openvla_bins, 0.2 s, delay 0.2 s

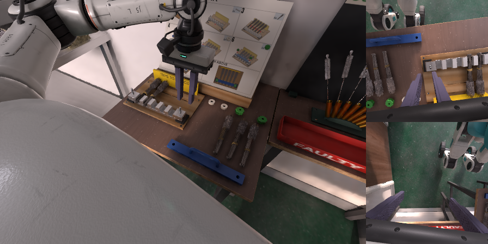R 432 207 129, 0 62 78, -79 -48 38, 128. L 9 -81 505, -2 63 77, -89 -37 28, 29. Base. Head 38 52. Camera 453, 0 -62 -78

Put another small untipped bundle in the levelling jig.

128 128 128 128 128 128 255 157 147 115 130 127 126 57 128 128 128 128 128
